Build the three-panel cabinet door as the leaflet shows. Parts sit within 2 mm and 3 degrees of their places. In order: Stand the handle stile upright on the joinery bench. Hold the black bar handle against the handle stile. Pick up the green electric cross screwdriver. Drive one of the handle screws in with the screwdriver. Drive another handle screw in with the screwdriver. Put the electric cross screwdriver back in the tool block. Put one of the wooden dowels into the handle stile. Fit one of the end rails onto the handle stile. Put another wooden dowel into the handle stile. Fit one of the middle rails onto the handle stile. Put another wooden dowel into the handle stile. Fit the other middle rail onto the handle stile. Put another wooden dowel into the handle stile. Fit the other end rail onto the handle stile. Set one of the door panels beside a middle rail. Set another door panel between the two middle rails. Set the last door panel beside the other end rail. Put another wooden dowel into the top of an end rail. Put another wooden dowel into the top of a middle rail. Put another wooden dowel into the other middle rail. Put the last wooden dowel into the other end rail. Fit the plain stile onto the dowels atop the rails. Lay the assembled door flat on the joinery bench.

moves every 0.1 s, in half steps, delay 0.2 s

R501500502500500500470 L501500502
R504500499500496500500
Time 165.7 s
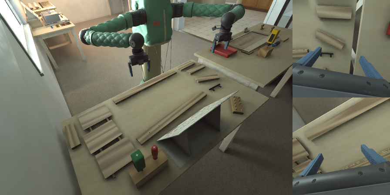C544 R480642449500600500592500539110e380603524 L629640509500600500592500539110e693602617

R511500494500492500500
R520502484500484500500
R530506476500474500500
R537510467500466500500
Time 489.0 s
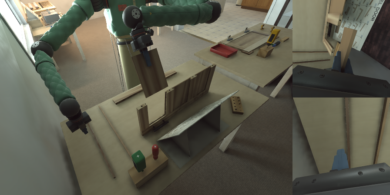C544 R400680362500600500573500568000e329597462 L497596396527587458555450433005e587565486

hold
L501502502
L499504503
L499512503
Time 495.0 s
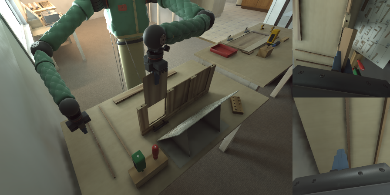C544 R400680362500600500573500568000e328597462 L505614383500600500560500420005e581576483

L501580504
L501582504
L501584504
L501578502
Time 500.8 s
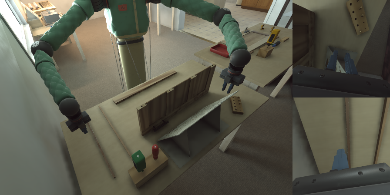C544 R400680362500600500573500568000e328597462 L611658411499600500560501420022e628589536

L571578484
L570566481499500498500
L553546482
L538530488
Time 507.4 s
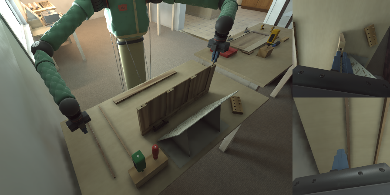C544 R400680362500600500573500568000e328597462 L599629453500600500560500420006e645574571

L500512504
L498516505
L499516503
L498514501
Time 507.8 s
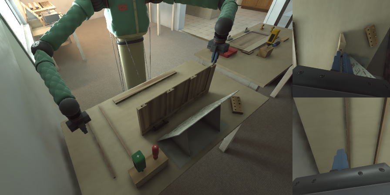C544 R400680362500600500573500568000e328597462 L599631454500600500560500420006e645575571

L499512503
L499510503
L499510503
hold
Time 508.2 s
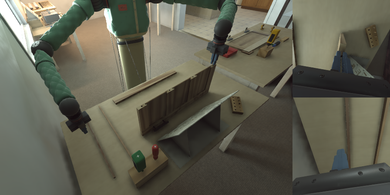C544 R400680362500600500573500568000e328597462 L599634454501600500560500420006e645576571

hold
hold
L499500503
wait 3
L499500503500500500511
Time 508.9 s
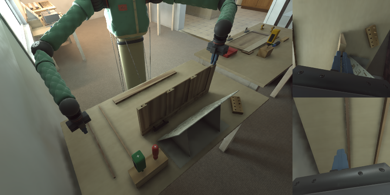C544 R400680362500600500573500568000e329597462 L599634454500600500560500420006e645576571

hold
hold
hold
hold
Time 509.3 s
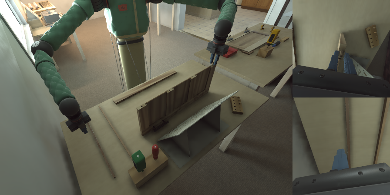C544 R400680362500600500573500568000e328597462 L599634454500600500560500420017e645576571

L499498503
L499494503
L499484503
L499478503
L499480503
L498486501
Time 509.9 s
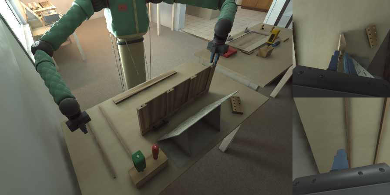C544 R400680362500600500573500568000e328597462 L599632454500600500560500420017e645575571

hold
hold
hold
hold
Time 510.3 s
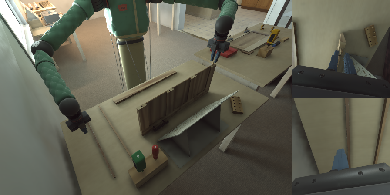C544 R400680362500600500573500568000e328597462 L599629454500600500560500420017e645574571

hold
L501500504
L501502504
hold
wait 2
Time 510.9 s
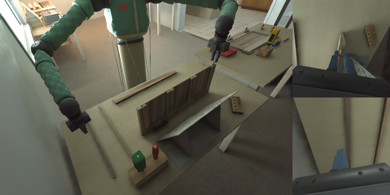C544 R400680362500600500573500568000e328597462 L599629454500600500560500420017e645574571

L499500503500500500483
hold
hold
hold
hold
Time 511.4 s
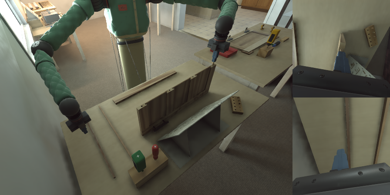C544 R400680362500600500573500568000e328597462 L599629454500600500560500420000e645574571

L499506503
L499512503
L499518503
L498522501
L498528501
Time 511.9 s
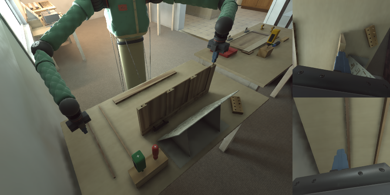C544 R400680362500600500573500568000e328597462 L599631454500600500560500420000e645575572

L499532503
L499532503
L499530503
hold
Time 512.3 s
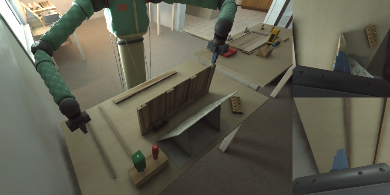C544 R400680362500600500573500568000e329597462 L599632454501600500560499420000e645576571

hold
L497518503
L497508503
L499490503
L499470503
L497460503
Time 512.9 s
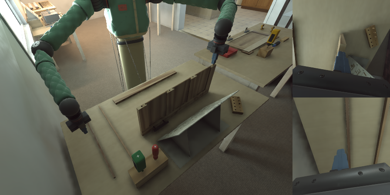C544 R400680362500600500573500568000e329598462 L599633454501600500560500420000e645576571

L497464503
hold
L499494503
hold
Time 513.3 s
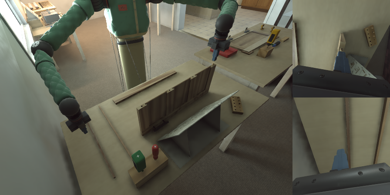C544 R400680362500600500573500568000e328597462 L599627454500600500560500420000e645574571

L499500503
L501500502500500500522
L513500495
L531498486
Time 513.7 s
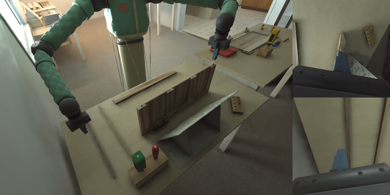C544 R400680362500600500573500568000e328597462 L599626454500600500560500420000e645574571

L557500477e499496492
L580504468e498496488
L593518463e496502482
L592534462e493510475
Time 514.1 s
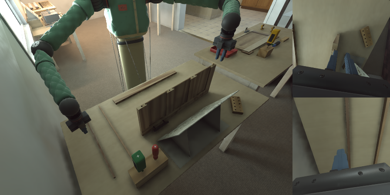C544 R400680362500600500573500568000e328597462 L608626450500600500560500420022e645573571

L591554464
L583566469
L573582473
L562592477
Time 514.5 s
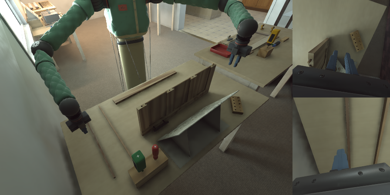C544 R400680362500600500573500568000e328597462 L627634442500600501560501420022e644575568

L553602482
L544608486e483536472
L536610487e482534468
L529608487
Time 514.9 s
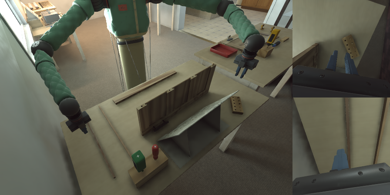C544 R400680362500600500573500568000e328597462 L639653438500600501560501420022e642581563

L527604486
L526590484
L522566485
L517542489
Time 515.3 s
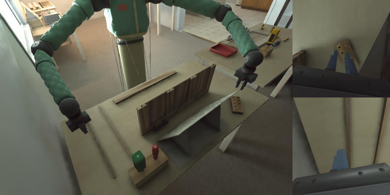C544 R400680362500600500573500568000e328597462 L646674434500600501560501420022e638588557

L511520496
hold
hold
hold
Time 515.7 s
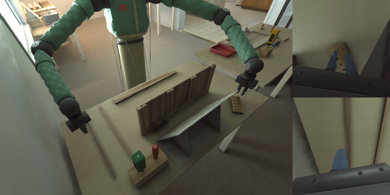C544 R400680362500600500573500568000e328597462 L650682432500600500560500420022e635593553

hold
hold
L497498499
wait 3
L499506503
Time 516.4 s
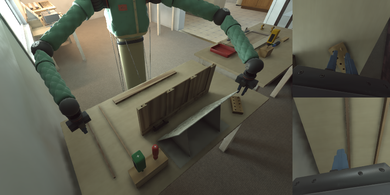C544 R400680362500600500573500568000e328597462 L649682432500600500560500420022e635593553

L499512503
L498522501
L500530500
L498536501
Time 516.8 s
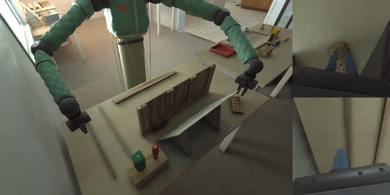C544 R400680362500600500573500568000e328597462 L649684432500600500560500420022e635594553

L499534503
L499526503
L499516503
L498508501
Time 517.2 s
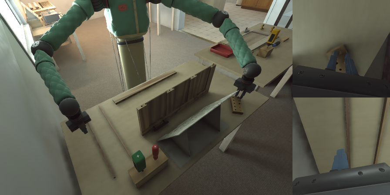C544 R400680362500600500573500568000e328597462 L649690432500600500560500420022e633597551

hold
hold
hold
L499500503498500501478
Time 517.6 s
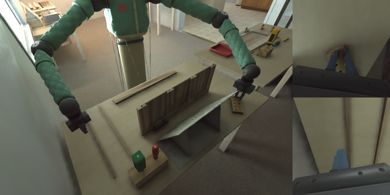C544 R400680362500600500573500568000e328597462 L649692432500600500560500420022e632598551

hold
hold
hold
hold
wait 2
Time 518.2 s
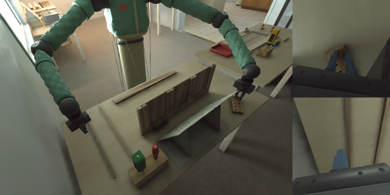C544 R400680362500600500573500568000e328597462 L649692432500600499560500420022e633598551

hold
hold
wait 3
L498494501
L498484501
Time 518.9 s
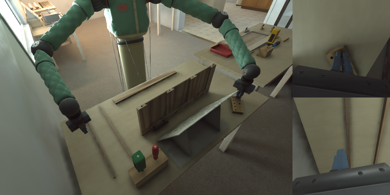C544 R400680362500600500573500568000e328597462 L649692432500600499560500420006e633598551

L494466500e504482494
L484444502
L466426500
L449418500
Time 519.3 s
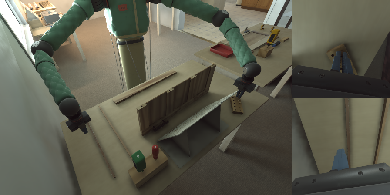C544 R400680362500600500573500568000e328597462 L648688431500600499559499420006e633596552

L433410497
L427410497
L419412496
L417414494e503472484
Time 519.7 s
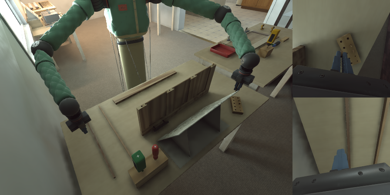C544 R400680362500600500573500568000e328597462 L638670431500600499560499420006e637590555

L416416497
L418416496
L416420497
L411420495
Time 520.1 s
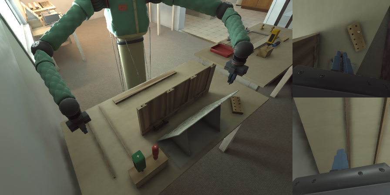C544 R400680362500600500573500568000e328597462 L621653430500600499560499420006e638584555

L409424495
L408426493
L407430496e486484456
L405434497
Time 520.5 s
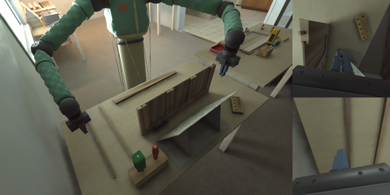C544 R400680362500600500573500568000e328597462 L603636428500600499560499420006e638581551

L398440495
L394452495
L394470495
L398494495
